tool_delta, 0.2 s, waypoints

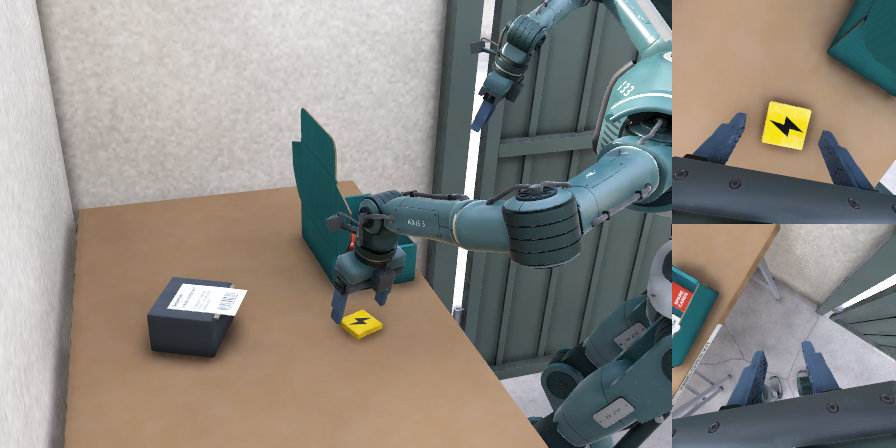R 317 530 1485, -30 94 17, 48 0 88, 41. L 49 709 1045, -15 97 20, 81 1 59, 85. Base. Camera 756, 1 47 89, 100 -1 0

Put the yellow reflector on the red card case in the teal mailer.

L499502503500500500500 B500500500
